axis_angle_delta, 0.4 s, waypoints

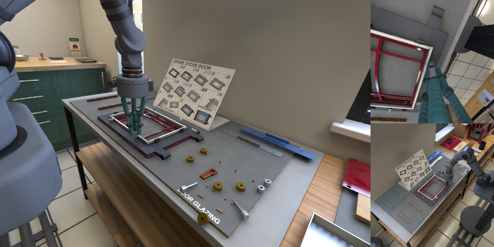R 432 190 67, -1 0 -100, -50 -86 0, 16. Base. Camera 125 -335 385, 67 61 -43, 70 -72 7

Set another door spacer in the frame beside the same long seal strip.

position: 0.1 0.1 -0.2; gripper: 0.0
base: 0.0 0.0 0.0
